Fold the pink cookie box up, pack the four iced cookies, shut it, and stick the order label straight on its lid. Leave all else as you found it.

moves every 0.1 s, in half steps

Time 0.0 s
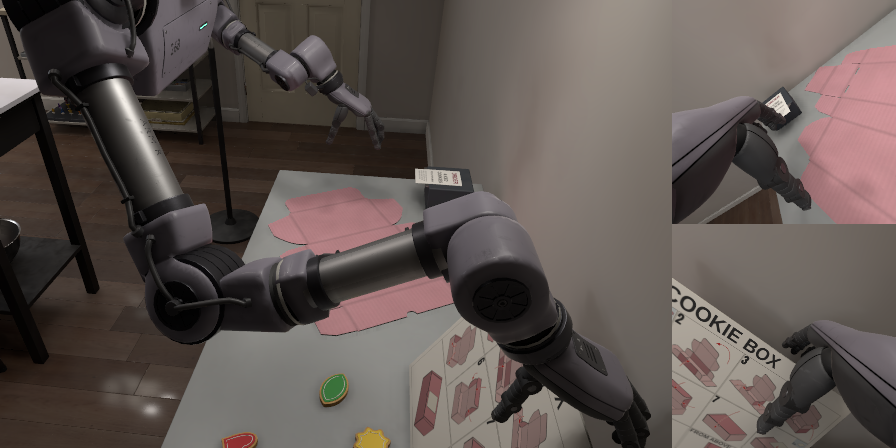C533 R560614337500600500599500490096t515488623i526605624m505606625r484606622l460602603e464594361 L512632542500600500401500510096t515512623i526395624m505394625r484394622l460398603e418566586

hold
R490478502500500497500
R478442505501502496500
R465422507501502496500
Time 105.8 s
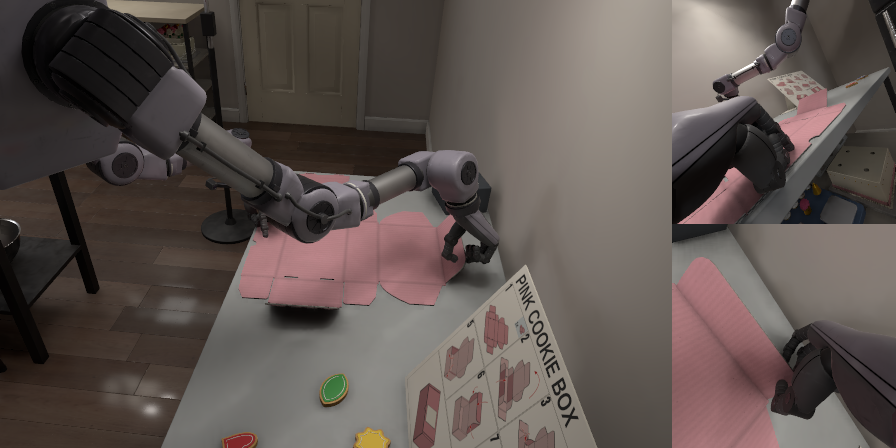C533 R567665465475595482594528518013t515527608i523567610m505544575r489540566l473537559e487607425 L461672502525576440443562554000t521456581i521448626m505457574r489460566l473462560e387621492

R500500497t500505500i499495500
hold
Ri499495500 Li499507498
Ri499495500
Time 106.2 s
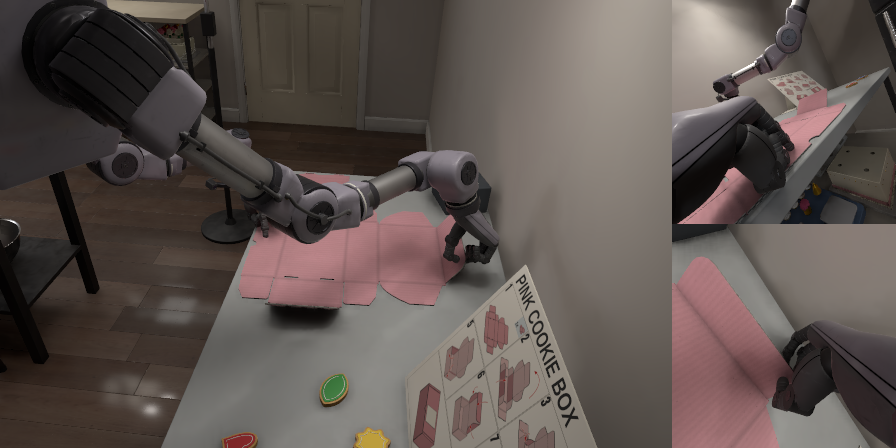C533 R567665465475595482594528518006t515531608i522562610m505544575r489540566l473537559e487607425 L461672502525576440443562554000t521456581i521448626m505457574r489460566l473462560e387621492

Rt500501500i499495500
Rt500502500i500495500 Li499509497
Rt500503500i500495500 Li499510496
Rt500504500i500495500 Li499511496
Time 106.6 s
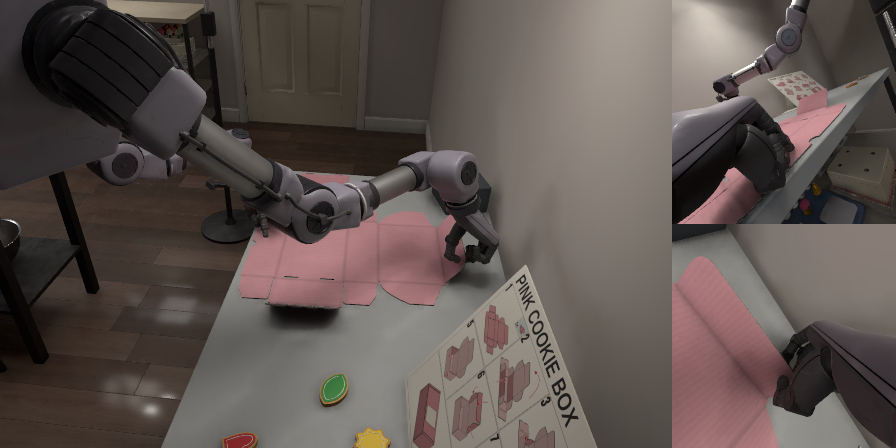C533 R567665465475595482594528518001t515533608i522555610m505544575r489540566l473537559e487607425 L461672502525576440443562554000t521456581i521449626m505457574r489460566l473462560e387621492

Rt500504500i500495500 Li499511496
Rt500501500i500500499
Rt500502499i500497498m500500499r500500499 Li499512495
Rt501504497i500495496m500500497r500500497l500500498
Rt501506497i500493496 Li499512495
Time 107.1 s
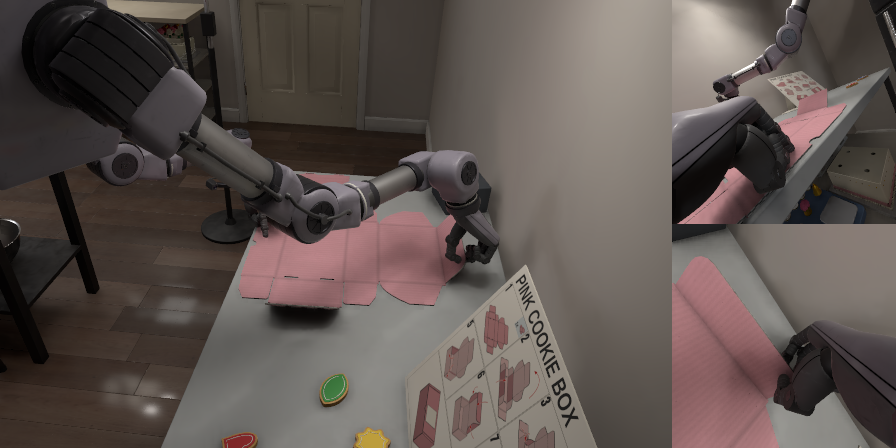C533 R567665465475595482594528518000t516535608i521553610m505544573r489540565l473538559e487607425 L461672501525576440443562554000t521456581i521450625m505457574r489460566l473462560e387621491

Rm500500497r500500497l500500497
Rt501507497i500493496m500500497r500500497 Li499513495
Rm500500497r500500497l500500498
Rm500500497r500500497l500500498 Li499514494
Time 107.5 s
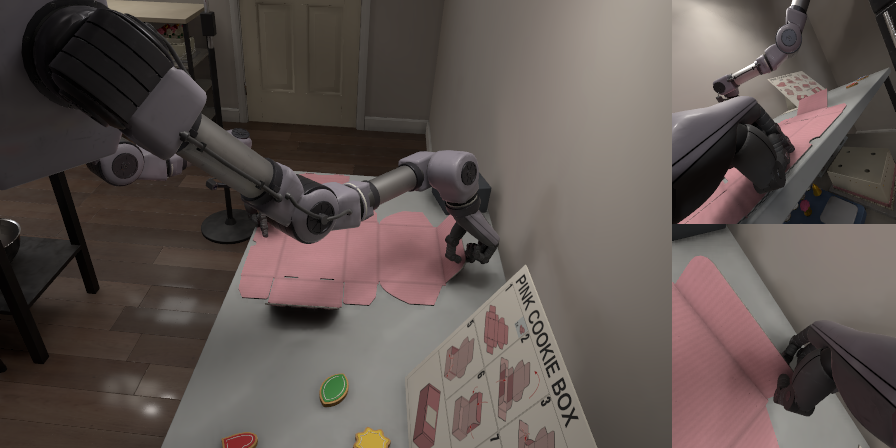C533 R567665465475595482594528518000t516535608i521553610m505544569r489540561l473538556e487607425 L461672501526575440443562554000t521456581i520452625m505457574r489460566l473462560e387621491

Li499512495
R497494500501500498500m500500497r500501497l500501498 Li499512495
R483466501508504494500 Li499511495
R467436501513508490500m500500497r500501498l500501498
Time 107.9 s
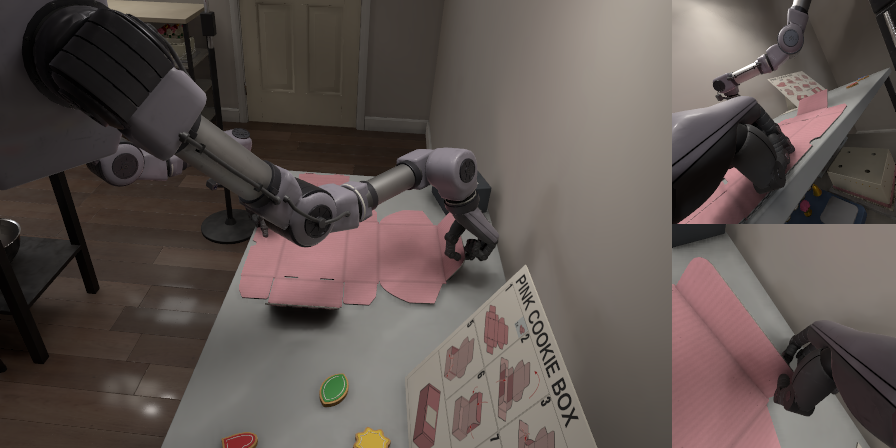C533 R567663465476596483595527518000t516535608i521553610m505544567r488541558l473538554e485610424 L461672501525575440443562554000t521456581i520453625m505457574r489460566l473462560e387621491

R460422500518510489500 Li499512495
R459418502519512487500m500501498r500501499l500501498
R456424502520508488500 Li499514494
R451428502523504488500
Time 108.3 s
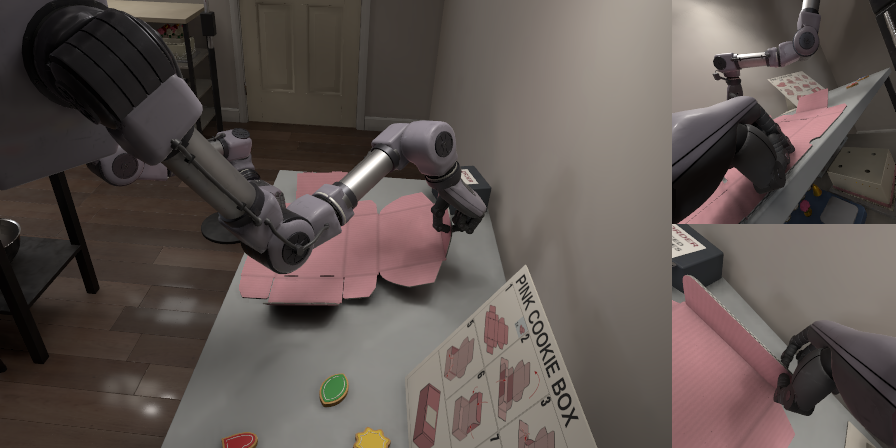C533 R558644466486599500598514512000t516536608i521553610m505545564r488542557l472539551e477617417 L461672501525575440443562554000t521456581i520452625m505457574r489460566l473462560e387621491

R442430503527500487500
R438436505531498485500
R430444505531492485500
R425452504529486485500
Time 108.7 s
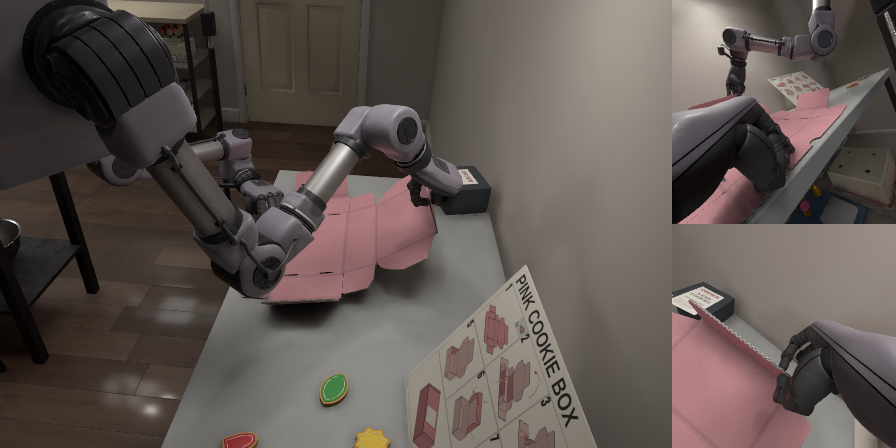C533 R547631467497598519599500514000t516535608i521554610m505545564r488542556l472539551e465624410 L461672501525575440443562554000t521456581i520453625m505457574r489460566l473462560e387621491

R422454505527482484500
R418458506527480484500
R418470506524476484500
R421478506519474484500
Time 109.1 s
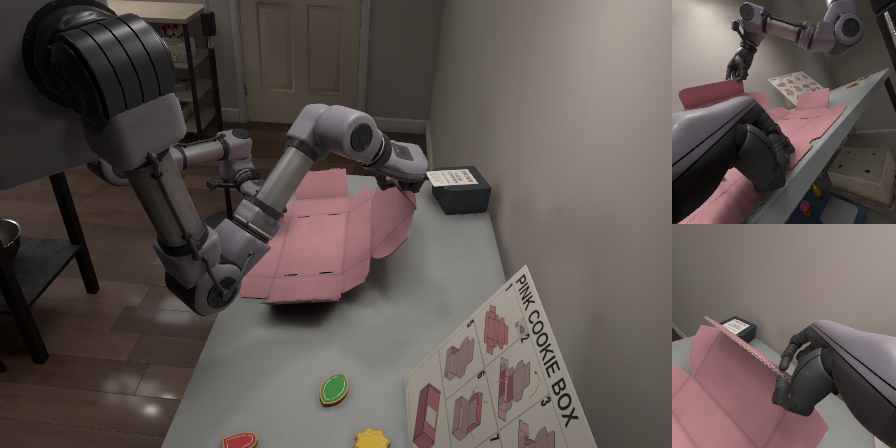C533 R531620469506592539595483525001t517533610i521554609m505545564r488542556l472539551e448628406 L461672501525575440443562554000t521456581i520453625m505457574r489460566l473462560e387621491

R439488506515476489500
R470500504511482493500 Li499512495
R518516500503490503500t499510495i500494498m500500499r500501499l500501500
R559532495495500512500
